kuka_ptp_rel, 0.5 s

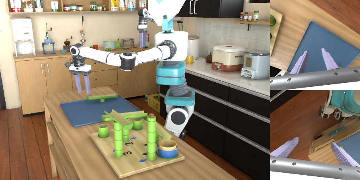R joints 146 63 -106 121 -51 106 -120, 299 -270 374, 0 0 -100, 0 100 0, 128. L joints 80 57 -67 67 -93 103 85, 516 444 187, -4 -13 -99, 97 -24 -1, 53. Torso joints 387. Base. Camera -137 1858 656, 22 -93 -29, -97 -23 -1

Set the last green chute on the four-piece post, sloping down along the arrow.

L: PTP_REL {A1 -2.48, A2 -11.84, A3 -0.76, A4 0.10, A5 1.78, A6 -2.09, A7 -0.64}
